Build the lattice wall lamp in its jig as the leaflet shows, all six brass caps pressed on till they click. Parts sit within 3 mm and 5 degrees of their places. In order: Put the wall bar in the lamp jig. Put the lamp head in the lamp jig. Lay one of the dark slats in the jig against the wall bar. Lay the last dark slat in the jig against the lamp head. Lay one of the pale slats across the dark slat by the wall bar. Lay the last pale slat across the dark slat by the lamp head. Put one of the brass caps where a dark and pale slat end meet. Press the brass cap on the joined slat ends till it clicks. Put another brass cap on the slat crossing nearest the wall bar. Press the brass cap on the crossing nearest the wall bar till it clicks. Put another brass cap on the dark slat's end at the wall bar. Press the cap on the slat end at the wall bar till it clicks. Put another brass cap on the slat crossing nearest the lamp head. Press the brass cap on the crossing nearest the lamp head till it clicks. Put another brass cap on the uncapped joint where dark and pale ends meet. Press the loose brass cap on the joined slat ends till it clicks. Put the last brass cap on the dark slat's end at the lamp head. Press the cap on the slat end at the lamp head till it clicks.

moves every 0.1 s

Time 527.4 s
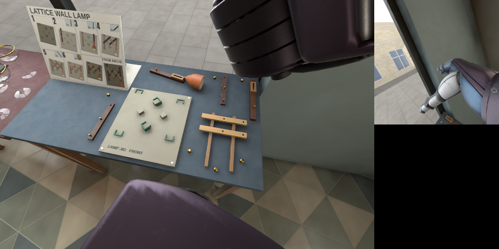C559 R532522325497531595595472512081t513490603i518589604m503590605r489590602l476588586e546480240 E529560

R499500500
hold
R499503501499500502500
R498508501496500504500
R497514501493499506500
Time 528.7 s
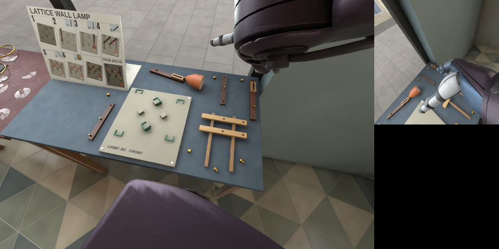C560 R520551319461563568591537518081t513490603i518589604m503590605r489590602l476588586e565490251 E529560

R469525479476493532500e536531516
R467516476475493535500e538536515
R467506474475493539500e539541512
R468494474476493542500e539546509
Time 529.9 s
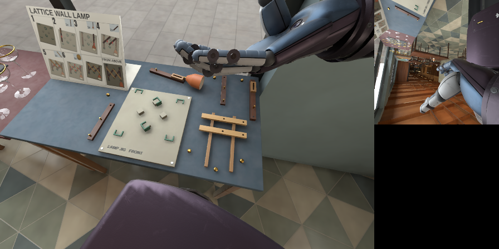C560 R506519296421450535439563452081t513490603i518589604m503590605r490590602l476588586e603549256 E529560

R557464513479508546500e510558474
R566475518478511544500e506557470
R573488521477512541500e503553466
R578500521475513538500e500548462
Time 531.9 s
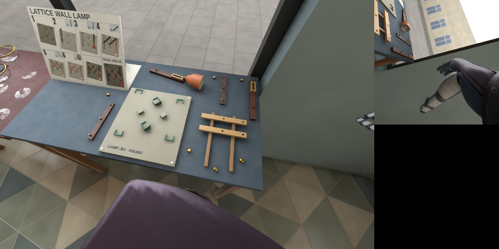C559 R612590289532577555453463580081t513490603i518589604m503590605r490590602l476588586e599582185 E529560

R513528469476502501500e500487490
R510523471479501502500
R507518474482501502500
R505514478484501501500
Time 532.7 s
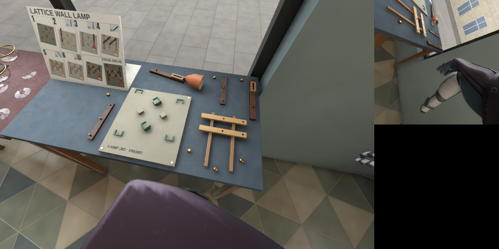C559 R617603270529594519455496589081t513490603i518589604m503590605r490590602l476588586e599575181 E529560

hold
R499500500
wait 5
R499499501
R498499502
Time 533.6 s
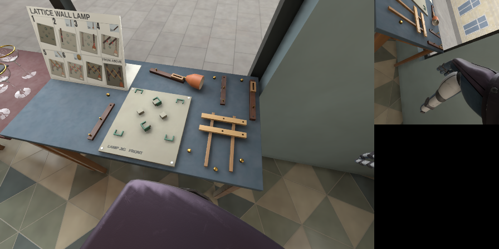C559 R617603270529594518455497589081t513490603i518589604m503590605r490590602l476588586e599575181 E529560

hold
R499500501
hold
hold
B501501505
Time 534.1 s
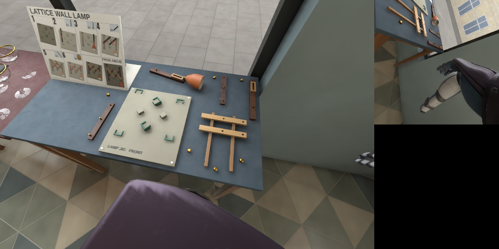C559 R617603270529594518455497589081t513490603i518589604m503590605r489590602l476588586e599575181 E529560

B502503518
B503505536
B505507550
B506508556
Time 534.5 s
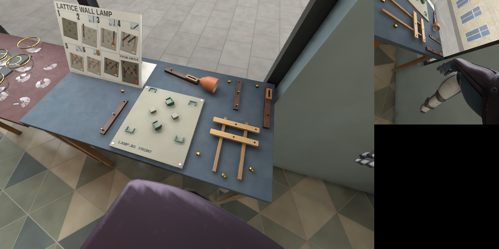C559 R617603270529594519455496589081t513490603i518589604m503590605r490590602l476588586e598575178 E529560

B506507554
B505506546
B503504529
B501502513
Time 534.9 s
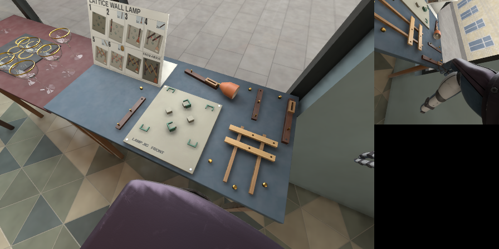C560 R617603270529594518455497589081t513490603i518589604m503590605r489590602l476588586e599575179 E529560

R499499498500500500500 B502502514
B504503529
B506505546
B508507556
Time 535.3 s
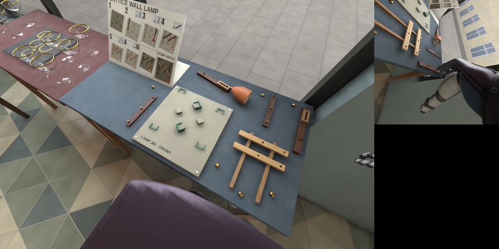C559 R617603270529594518455497589081t513490603i518589604m503590605r489590602l476588586e598575178 E529560

B508507556
B506505548
B504503533
B502502515
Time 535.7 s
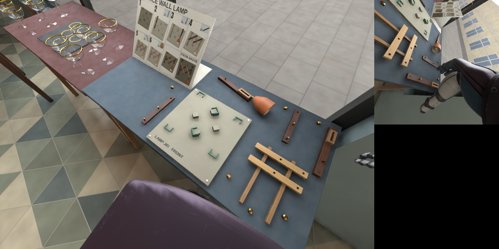C560 R617603270529594518455497589081t513490603i518589604m503590605r490590602l476588586e599575179 E529560

B502501513
B504502526
B507503544
B508504555
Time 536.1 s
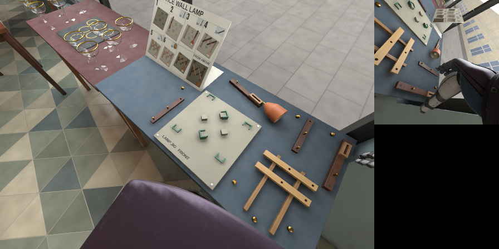C559 R617603270529594518455497589081t513490603i518589604m503590605r490590602l476588586e598575178 E529560

B509504557
B508504550
B506503538
B503502519
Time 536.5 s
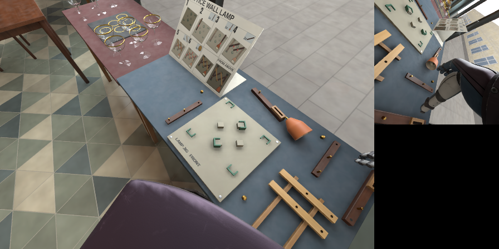C560 R617603270529594518455497589081t513490603i518589604m503590605r489590602l476588586e599575179 E529560

hold
hold
hold
hold
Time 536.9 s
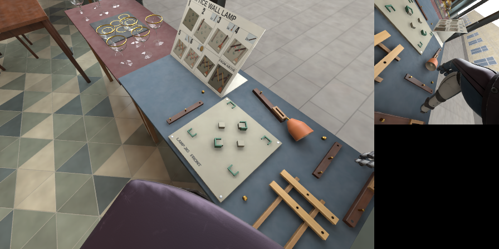C559 R617603270529594518455497589081t513490603i518589604m503590605r489590602l476588586e599575181 E529560

hold
E496500
E478501
E448503
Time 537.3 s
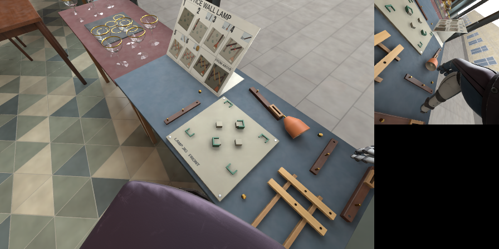C559 R616603273529594519452497588081t513490603i518589604m503590605r490590602l476588586e600575183 E528560

E413506
E385508
E370509
E371508
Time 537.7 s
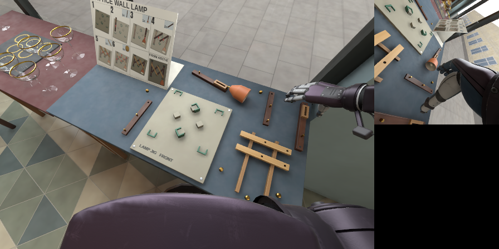C562 R581602327516594531415497553081t513490603i518589604m503590605r489590602l476588586e612574241 E499562

E387507
E416505
hold
hold
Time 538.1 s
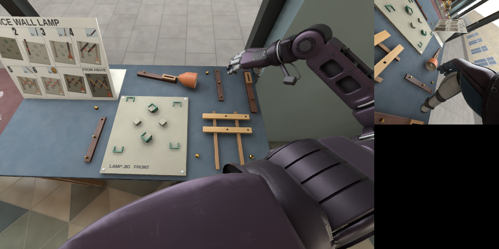C563 R544602350504594534402497521081t513490603i518589604m503590605r490590602l476588586e602574280 E478563

hold
hold
hold
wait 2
R504506502501499500500t500508501i500492501m500492500r500492500l500494503
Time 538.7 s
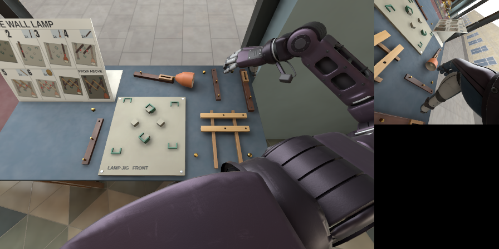C563 R543602351504594534402497520081t513490603i518589604m503590605r490590602l476588586e602574281 E478563

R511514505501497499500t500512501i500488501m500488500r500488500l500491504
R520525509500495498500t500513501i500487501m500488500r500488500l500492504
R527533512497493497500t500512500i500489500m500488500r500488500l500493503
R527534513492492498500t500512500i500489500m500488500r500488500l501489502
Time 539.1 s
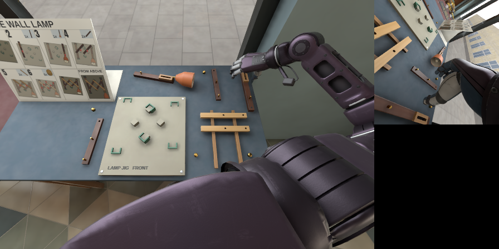C563 R551612354503594533401499513058t513504605i518574606m503575605r490575602l476579590e601576280 E478563

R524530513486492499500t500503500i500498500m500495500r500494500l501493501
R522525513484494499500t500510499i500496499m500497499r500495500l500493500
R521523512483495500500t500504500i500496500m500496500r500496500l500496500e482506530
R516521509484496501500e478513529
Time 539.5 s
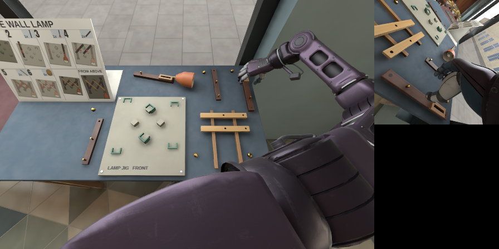C563 R561624359501599512400501503041t513514604i518567605m503568605r490567602l477568592e597574291 E478563

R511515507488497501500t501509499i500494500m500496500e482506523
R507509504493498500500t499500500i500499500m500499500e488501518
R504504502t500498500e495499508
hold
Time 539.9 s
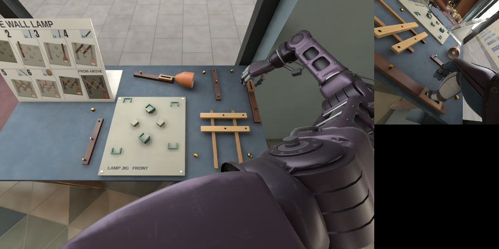C563 R564628361500600500400500499036t513516604i518564605m503565605r490565602l477567592e591576299 E478563

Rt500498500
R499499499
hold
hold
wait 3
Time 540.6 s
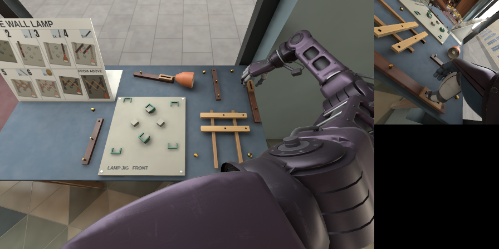C563 R565628361500600500400500500038t513514604i518564605m503565605r490565602l477567592e591576299 E478563

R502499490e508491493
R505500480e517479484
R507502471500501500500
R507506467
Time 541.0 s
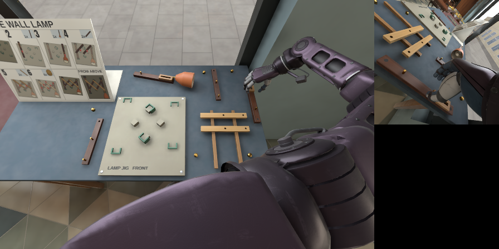C563 R567629352500600500400500500038t513514604i518564605m503565605r490565602l477567592e597568293 E478563

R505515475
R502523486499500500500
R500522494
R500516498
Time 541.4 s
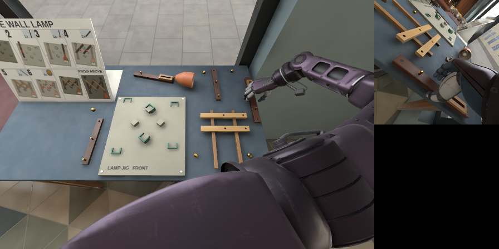C563 R568638347500600499400500501038t513514604i518564605m503565605r490565602l477567592e599566290 E478563

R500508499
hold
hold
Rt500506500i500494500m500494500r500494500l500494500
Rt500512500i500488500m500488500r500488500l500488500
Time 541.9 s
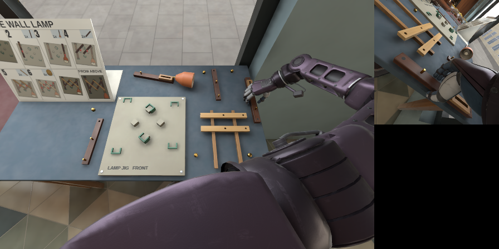C563 R568639347500600499400500500036t513515604i518563606m503564605r490564602l477565592e599568290 E478563

Rt500504500i500496500m500496500r500494500l500494500
Rt500506499i500497499m500499499r500494500l500494500
Rt501511497i500494498m500498499r500496500l500496500
Rt501517496i500491498m500495499
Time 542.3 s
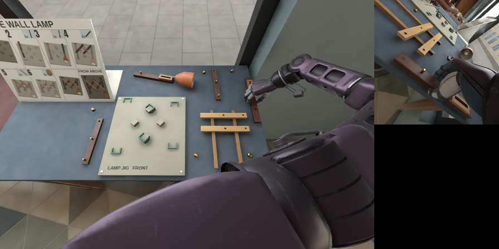C563 R568639347500600499400500500022t513523604i518556605m503557605r489556603l477556592e599568290 E478563

Rt501515496r500496499
Rt501515496i499491498r500495498l500498500
hold
hold
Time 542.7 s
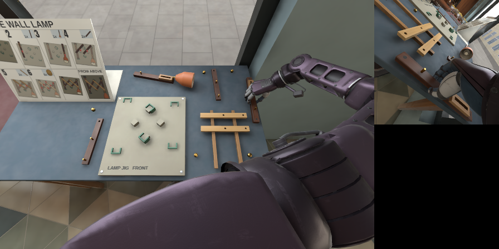C563 R568639347500600499400500500019t513523604i517555605m503556605r489554602l477553592e599568290 E478563

R498488500r501497499
R496474499
R488458497501500501500
R475451494
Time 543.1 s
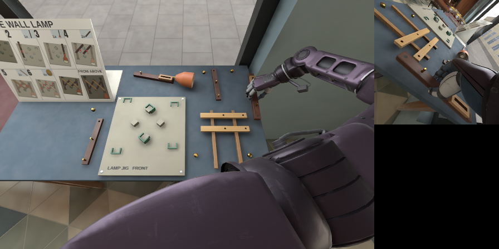C563 R566629346500600500400500501019t513523604i517555605m503556605r490554602l477552592e600559290 E478563

R458460490501499501500
R444477487500499502500
R436490485500499502500
R433497485501499502500t499515495r500498499
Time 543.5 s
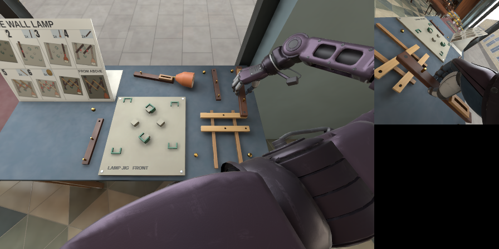C563 R545618341499600500400499499019t513523604i517556605m503556605r490554602l477552592e601555290 E478563

R434499485501499503500
R433499485501499503500
R433499485501500503500
R433499485501500503500
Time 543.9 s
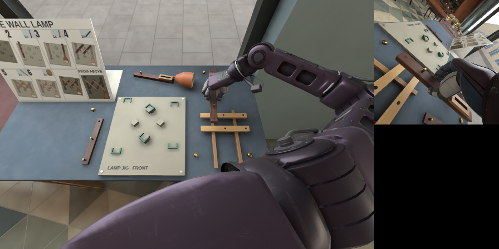C563 R518618335495600502400495498019t513524604i517556605m503556605r489555602l477552592e594576295 E478563

R434500485501499502500
R434500485501499502500
R434499485501499503500
R434499484e451525522
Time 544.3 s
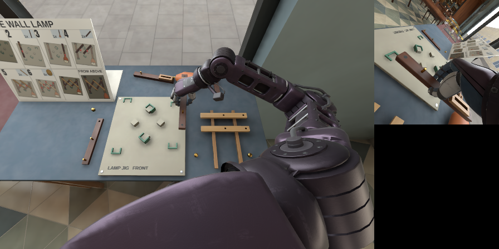C563 R490618329492600503400492497019t513524604i517556605m503556605r489555602l477552592e575592305 E478563

R435499484501499502500e449517522
R434499484502499503500e448510521
R434500484e446506518
R434501484501500502500e442507513
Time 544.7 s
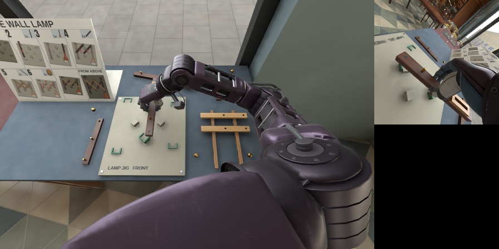C563 R462618322490599504401490495019t513524604i517556605m503556605r489555602l477552592e552597314 E478563

R435503484501500502500
R438508484501499502500
R450519487501499502500
R463529491
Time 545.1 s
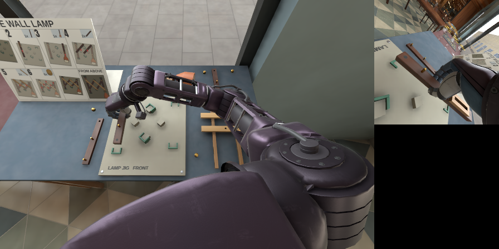C563 R438621316488599505401488494019t513524604i517556605m503556605r489555602l477552592e529601315 E478563

R481530495
R493524498
R499514499500500501500
hold
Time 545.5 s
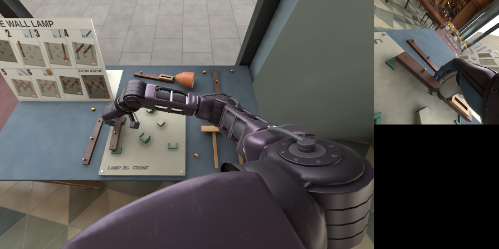C563 R432631315487599505401487494019t513524604i517556605m503556605r489555602l477552592e525605311 E478563

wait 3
R500500499
hold
R500500499
hold
hold
